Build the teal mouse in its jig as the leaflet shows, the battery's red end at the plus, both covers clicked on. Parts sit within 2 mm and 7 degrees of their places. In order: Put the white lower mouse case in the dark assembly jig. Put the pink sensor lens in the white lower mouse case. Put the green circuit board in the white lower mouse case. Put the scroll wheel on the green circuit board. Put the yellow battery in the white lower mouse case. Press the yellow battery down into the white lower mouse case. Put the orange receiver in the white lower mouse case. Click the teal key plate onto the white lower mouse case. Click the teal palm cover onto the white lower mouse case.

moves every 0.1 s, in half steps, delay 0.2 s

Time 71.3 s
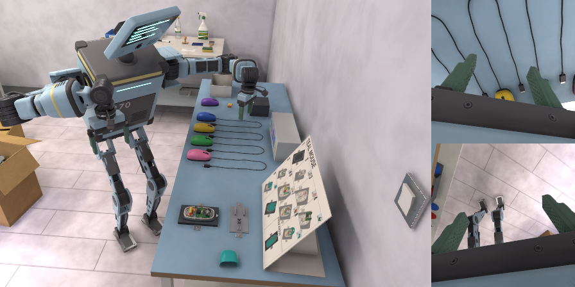C533 R409667490500600500422500437110e335629485 L543689603499600499442499418076e522648675

L579498573501502497500
L576498572
L576500572
L577502574
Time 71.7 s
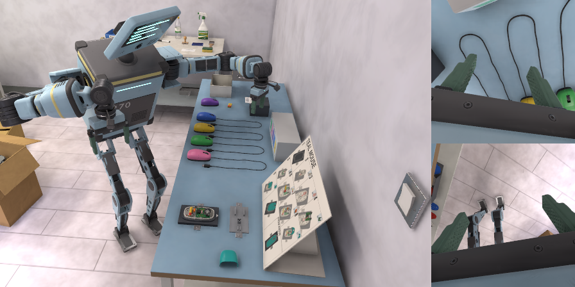C533 R409667490500600500422500437110e335629485 L561688618499600500441500419076e520647682

L577502574
L576502572
L576502572
L576502572e514494472
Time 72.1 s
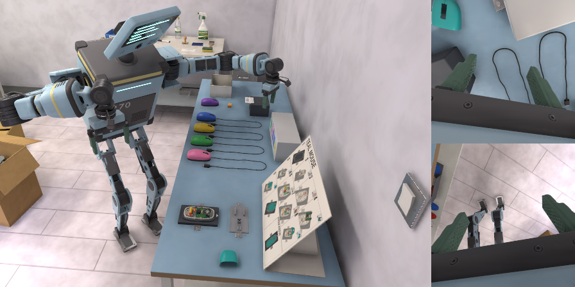C533 R409667490500600500422500437110e335629485 L577688634499600500441500419076e519647683

L575506568e517490461
L566520560e517500455
L554538550e519506449
L536556532
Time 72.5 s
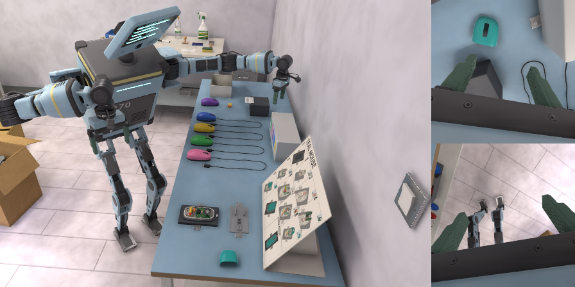C533 R409667490500600500422500437110e335629485 L594690649499600500441499419076e522646677

L520562515
L508564504
L504560499
L502548499
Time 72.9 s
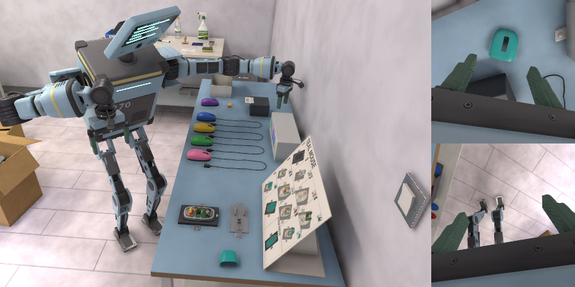C533 R409667490500600500422500437110e335629485 L600702656499600500441500419076e524649669

L500534500
L500516500
hold
hold
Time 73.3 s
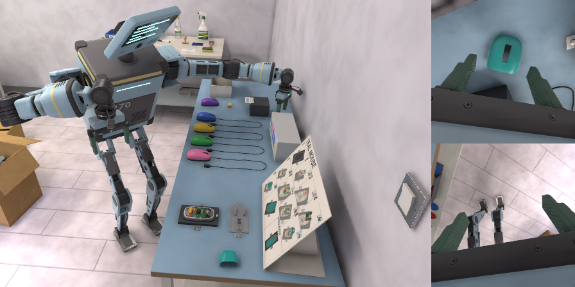C533 R409667490500600500422500437110e335629485 L600710656500600500441500419076e524653668

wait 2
L497512499500502500500
L495524497500504500500
L496536499
L498542501
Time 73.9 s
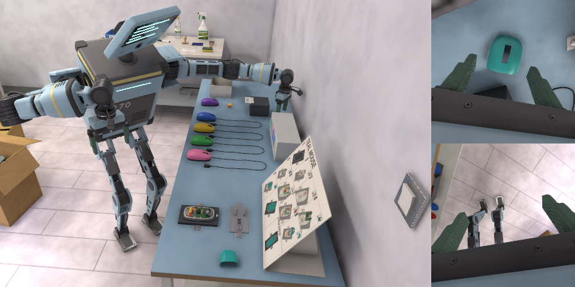C533 R409667490500600500422500437110e335629485 L600712655500600500440500420076e524653669

L500538500
L500526500
hold
L500502500
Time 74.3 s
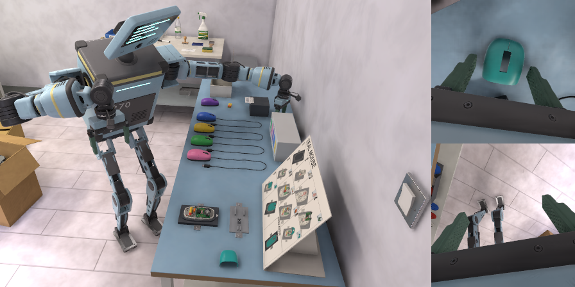C533 R409667490500600500422500437110e335629485 L600720655500600500440500420076e524656668

L500500500500500500477
hold
hold
hold
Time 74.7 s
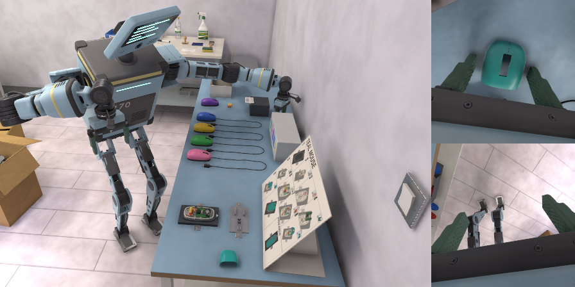C533 R409667490500600500422500437110e335629485 L600721655500600500439500420071e524657668

L500498500
L500486500
L500470500
L495442497
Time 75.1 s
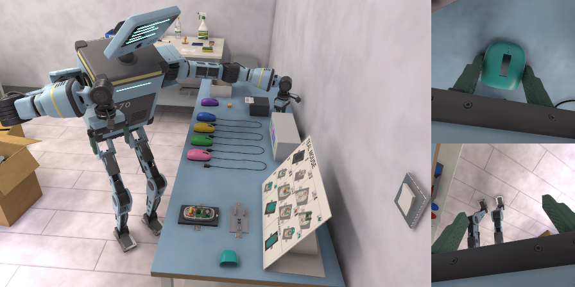C533 R409667490500600500422500437110e335629485 L600721655500600500439500420057e524657668

L490418495
L487402494
L482398489
L469406476499498503500
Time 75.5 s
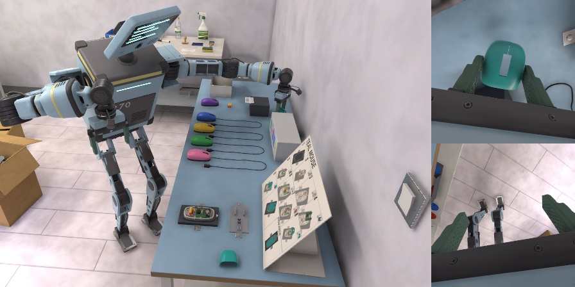C533 R409667490500600500422500437110e335629485 L598707655500600500439500420057e523653672

L452420463499496503500
L434452446500494500500
L419480434500494500500
L414498429501492502500
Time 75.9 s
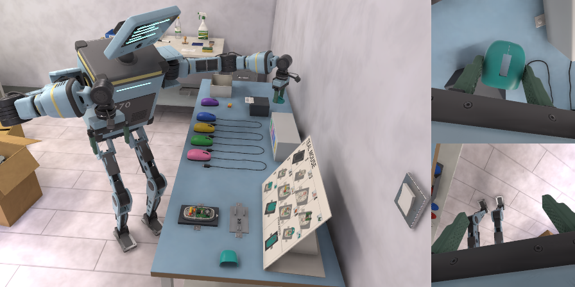C533 R409667490500600500422500437110e335629485 L592690650500600500441500420057e521647678

L413502427499492503500
L413502427499492503500
L413502427499492503500
L414504425499492503500
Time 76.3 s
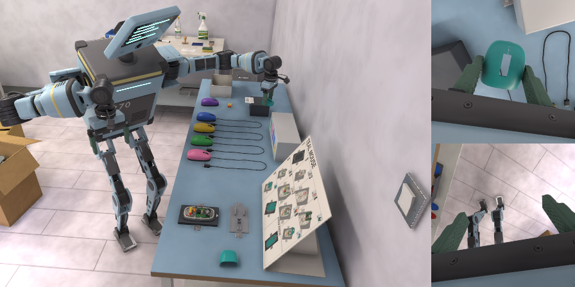C533 R409667490500600500422500437110e335629485 L574687636501600500445501416057e517647686

L416508424499490503500
L418510422500490500500e512500479
L419510419500488500500e517500469
L421510421498488501500
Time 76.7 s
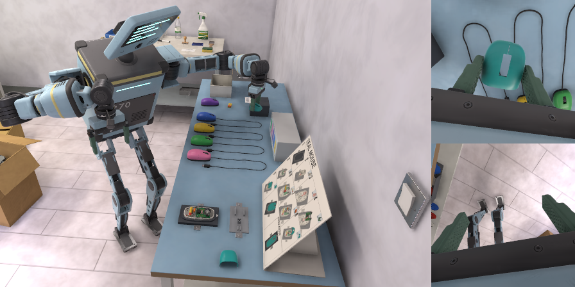C533 R409667490500600500422500437110e335629485 L553688619500600500452500412057e517647686

L423514420499486503500
L425514417500486500500
L426518417500486500500
L428518416500484500500
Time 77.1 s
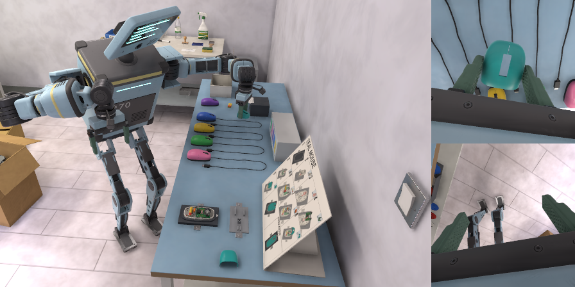C533 R409667490500600500422500437110e335629485 L536690602500600500460500408057e521648678

L428518416500484500500e519512422
L428518416500484500500
L429518418500484500500
L426518417500484500500
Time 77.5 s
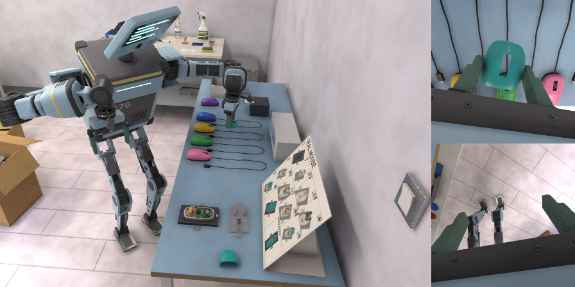C533 R409667490500600500422500437110e335629485 L521694584500600500471500404057e526652662

L427518419498484501500
L433518423498486501500e494508411
L440516431500486500500e490506417
L456508449499490498500
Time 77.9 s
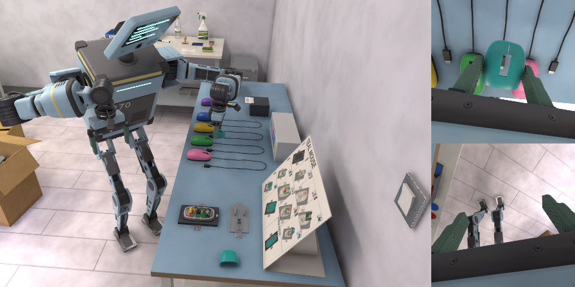C533 R409667490500600500422500437110e335629485 L505698566500600500482500402057e527656642

L473506469499494498500
L487504487
hold
L500500500
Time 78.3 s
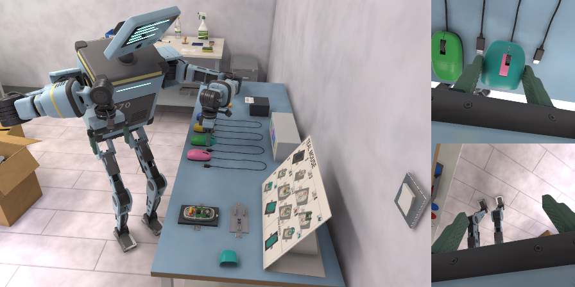C533 R409667490500600500422500437110e335629485 L496700557501600500489500401057e525657628

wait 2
B503498500
B507494501
B511489501
B516484501
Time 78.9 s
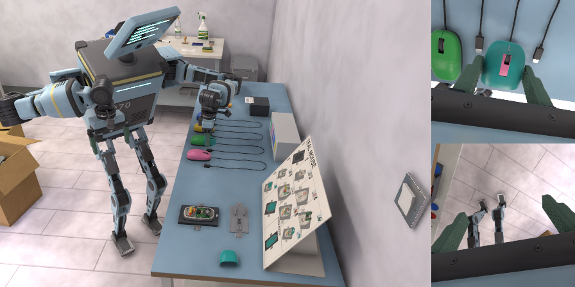C533 R409667490500600500422500437110e335629485 L496700556501600500489500401057e525657627

B521480502
B525477502
B528474502
B531471503
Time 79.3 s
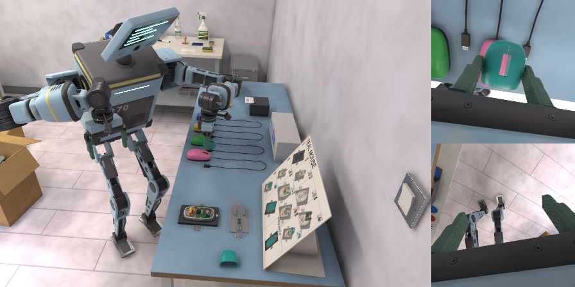C533 R409667481500600500423500437110e335629476 L496699548501600500489500401057e524657619

B534468503
B536466503
B539464503
B540463504
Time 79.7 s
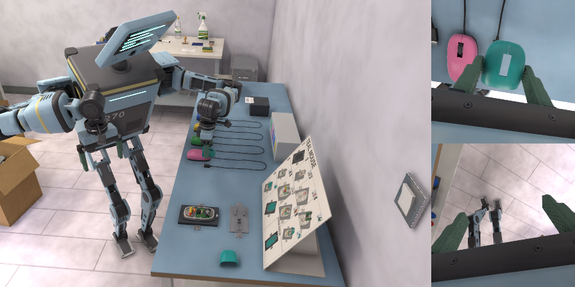C533 R409667463500600500423500436110e335629457 L495700531501600500490500401057e523657602

B541462504
B540462503
B540462503
B539463503
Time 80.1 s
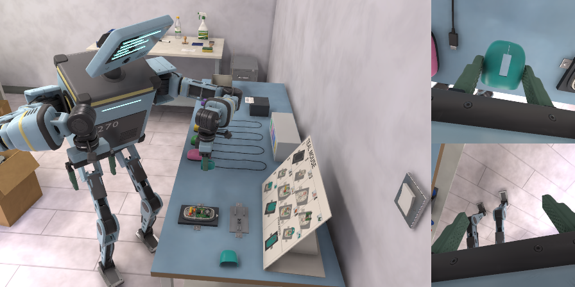C533 R409667440500600500424500435110e335629433 L495700508501600500491500400057e522657580

B538465503
B535467503
B533470503
B530472503
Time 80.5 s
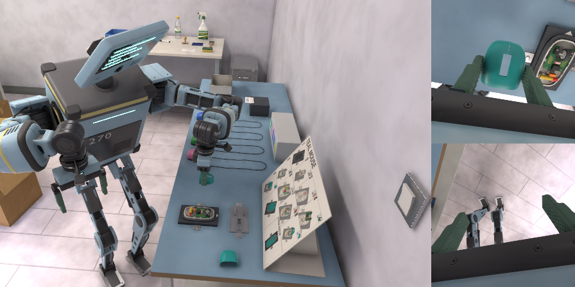C533 R409667419500600500424500435110e335629410 L494700489501600500492500400057e521657558

B527475502
B523478502
B518482502
B514487501
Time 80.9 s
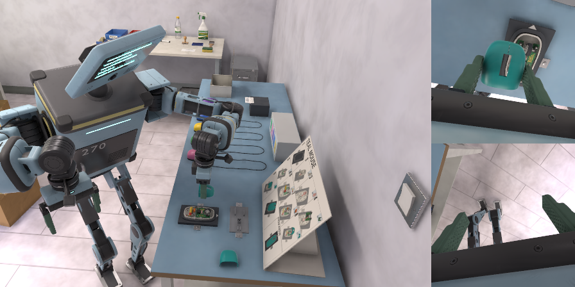C533 R410667398500600500425500434110e336629391 L494700469501600500493500400057e520657541

B509492501
B505496500
hold
hold
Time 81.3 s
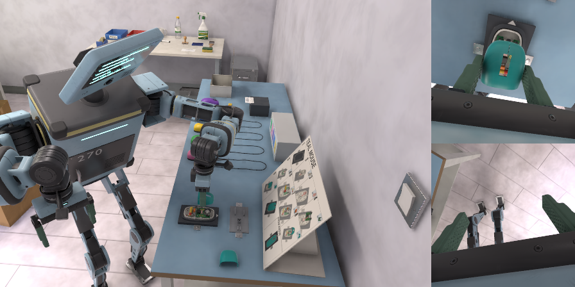C533 R410667390500600500425500434110e336629382 L494700460501600500493500400057e520657533

hold
hold
hold
L500508500
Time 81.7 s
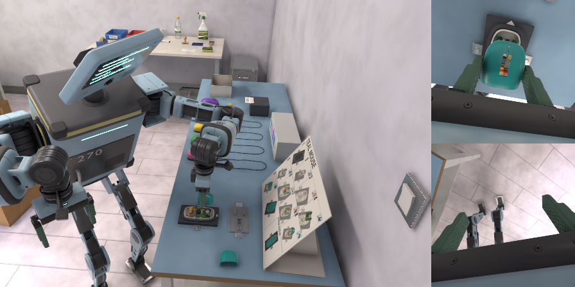C533 R410667390500600500425500434110e336629382 L494700460501600500493500400057e520657532

L501518497
L501532497498500501500
L501542497
L502536499498500501500
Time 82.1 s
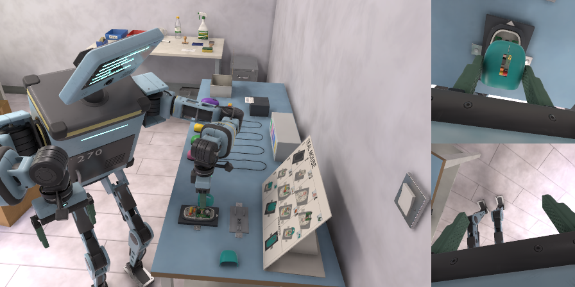C533 R410667390500600500425500434110e336629382 L494701460501600500493500400057e520658532

L502524499
L499512498
hold
L500500500
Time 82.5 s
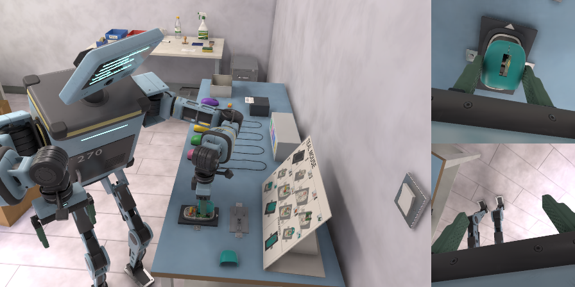C533 R410667390500600500425500434110e336629382 L495708459500600499493499400057e519661533

hold
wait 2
L500506500501500502500
L500514500
L501520502499500503500
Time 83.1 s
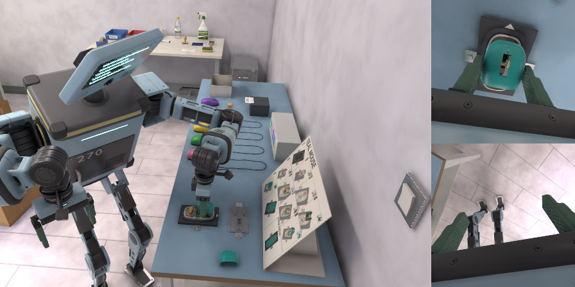C533 R410667390500600500425500434110e336629382 L494709459500600499493499400057e519662533

L501520502
L503518501
L500516500
L500516500
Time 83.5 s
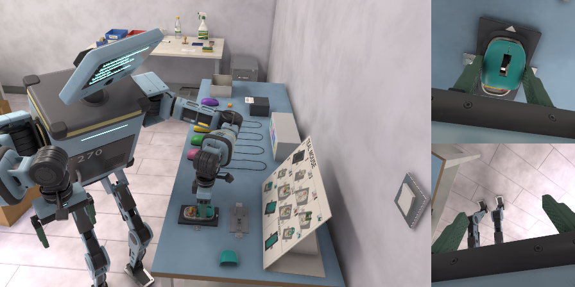C533 R410667390500600500425500434110e336629382 L495713460498600498493498400057e519664534

L499516498
L499516498
L500520500
hold
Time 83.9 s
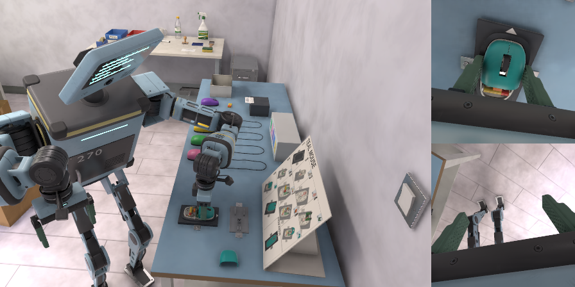C533 R410667390500600500425500434110e336629382 L495716459499600498493498400057e519665534

hold
L500512500
L500506500
L500500500
L500496500
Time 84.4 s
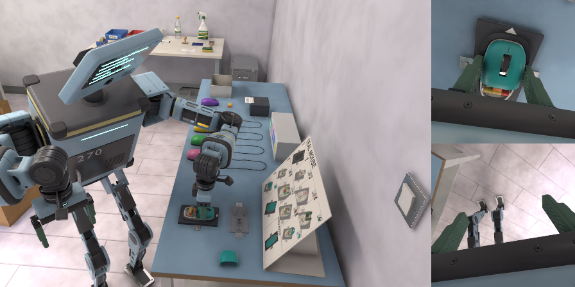C533 R410667390500600500425500434110e336629382 L495716459498600498493498400057e519665534

L500494500
hold
hold
hold
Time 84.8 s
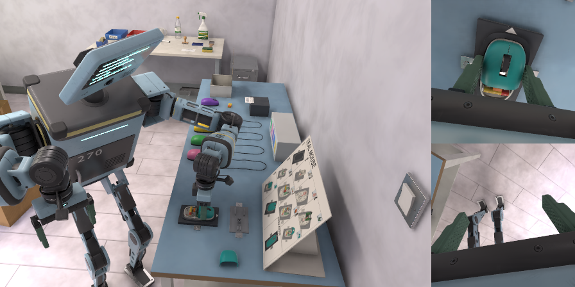C533 R410667389500600500425500434110e336629382 L495715459498600498493498400058e519665534

L500504500
L500506500500500500510
L500506500
hold
hold
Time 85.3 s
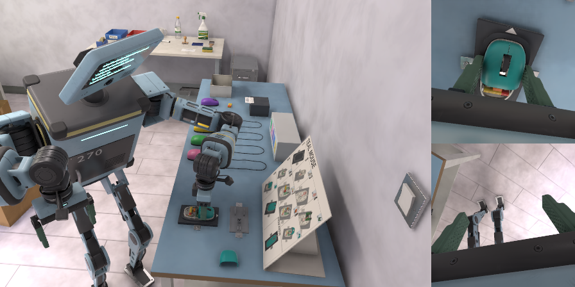C533 R410667389500600500425500434110e336629382 L495716460498600498493498400058e519665534

L500498500
L500488500
L501474497500502500500e503482497
L506460485500514500500
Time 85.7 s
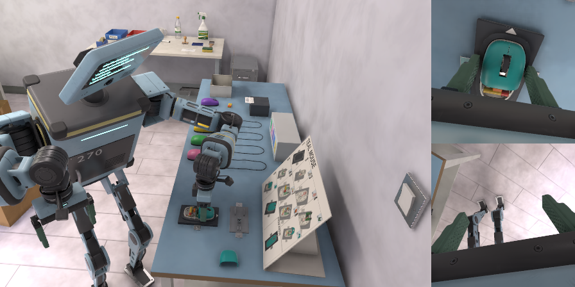C533 R410667390500600500425500434110e336629382 L495716459498600499493498400068e519665534

L513452470501526502503
L522466451501542502500
L528486436500556500500
L531498429501564497500
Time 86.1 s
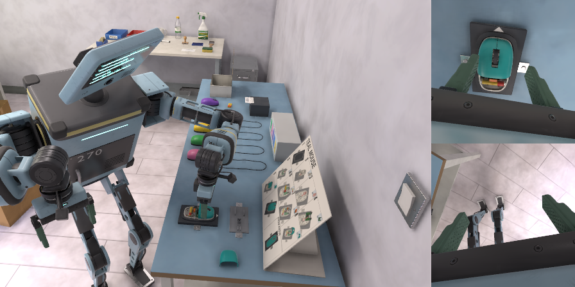C533 R410667390500600500425500434110e336629382 L497707455498600499480498402070e519661531

L533498428499564498500
L533498428500566500500
L531500429500566500503e474482433
L531502427499566498500e469480430
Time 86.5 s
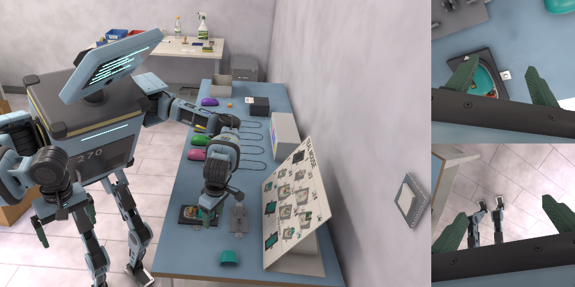C533 R410667389500600500425500434110e336629382 L504706440498600500438499422071e515659518

L533500426497566499500e462482430
L533500428497564499500
L532500431497562499500
L527506441499554498500
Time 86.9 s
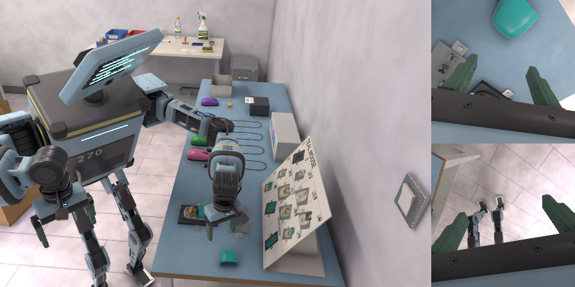C533 R410667389500600500425500434110e336629382 L510706424499600501408499460074e509655503

L520510453499542498503
L512518471499526498500
L506522487499512498500
L505518496
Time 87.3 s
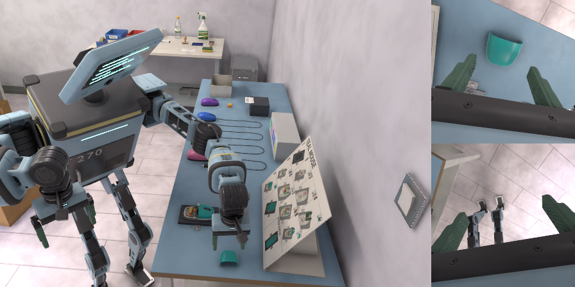C533 R410667389500600500425500434110e336629382 L515708412500600501400500495077e497653488

hold
hold
hold
L499512498498504501500
L498524494
